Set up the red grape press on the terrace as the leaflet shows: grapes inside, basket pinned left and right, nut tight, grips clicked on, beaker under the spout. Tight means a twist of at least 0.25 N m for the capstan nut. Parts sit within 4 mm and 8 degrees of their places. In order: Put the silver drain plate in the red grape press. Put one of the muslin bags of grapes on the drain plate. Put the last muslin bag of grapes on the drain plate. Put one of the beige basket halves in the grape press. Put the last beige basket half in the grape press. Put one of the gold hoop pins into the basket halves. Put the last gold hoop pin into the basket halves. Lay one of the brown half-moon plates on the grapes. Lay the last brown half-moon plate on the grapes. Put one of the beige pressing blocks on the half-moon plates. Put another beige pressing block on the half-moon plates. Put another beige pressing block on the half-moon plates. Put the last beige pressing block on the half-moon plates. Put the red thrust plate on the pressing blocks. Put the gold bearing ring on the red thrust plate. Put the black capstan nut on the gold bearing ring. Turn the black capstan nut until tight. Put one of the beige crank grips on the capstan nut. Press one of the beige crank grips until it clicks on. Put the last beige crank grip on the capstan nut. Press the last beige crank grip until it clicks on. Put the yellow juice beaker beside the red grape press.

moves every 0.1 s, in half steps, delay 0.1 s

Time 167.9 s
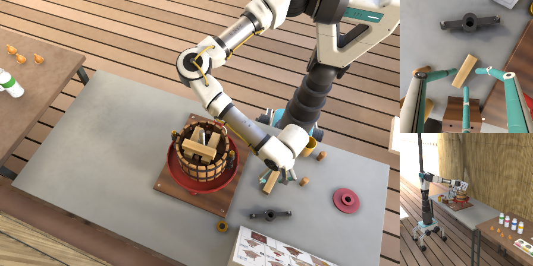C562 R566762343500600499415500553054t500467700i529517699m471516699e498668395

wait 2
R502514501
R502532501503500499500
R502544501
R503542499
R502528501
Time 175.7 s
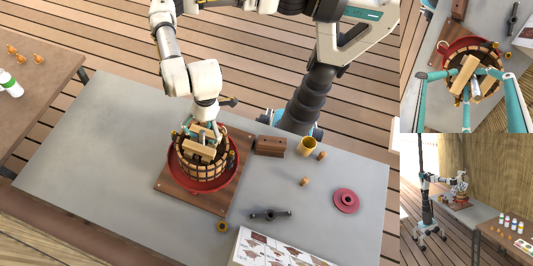C562 R504711361499600501461500408049t500469699i527516699m473515699e478645445

R513440510
R526444523
R553462544
R582482558
R611506560e498496515
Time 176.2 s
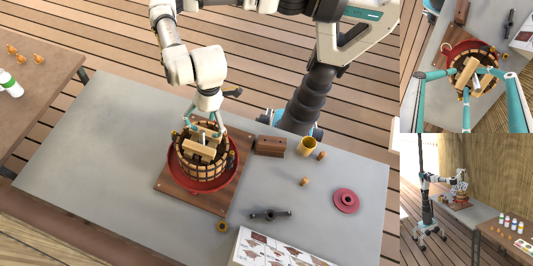C562 R507701364499600500461500408057t500465699i530518699m469517699e478643446

R631524546e500496484
R640542516501498498500e503498448
R643552488
R640558465
R637562452499498497500
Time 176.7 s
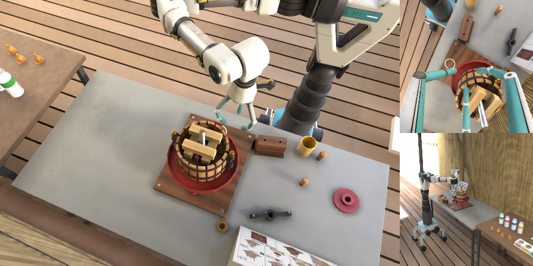C562 R533707371498600500462499408057t500465699i530518699m469517699e479643438

R635562443e540520360
R632562440e548522363
R632562440498498499500e559526363
R632562440e567532370
R632562440498496499500e578534374
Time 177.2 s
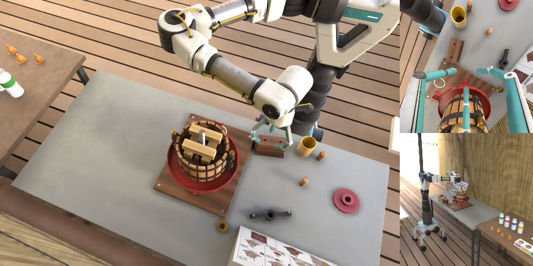C562 R560720359499600500462500407057t500465699i530518699m469517699e488647407

R631562441
R632560440
R631562441499498497500
R632562440
R631562441
